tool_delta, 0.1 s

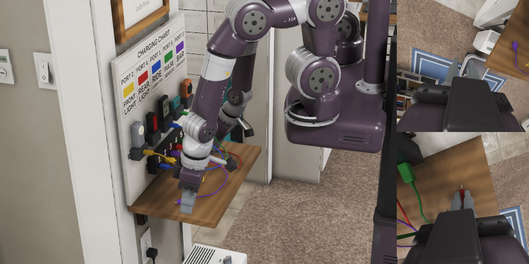R 15 964 1767, -37 91 20, 49 0 87, 11. L -61 853 1262, -17 98 4, 20 0 98, 24. Base. Camera 983, -2 46 89, 100 4 0

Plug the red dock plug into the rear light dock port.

R498500475500500499489 L500500500500500500500 B500500500
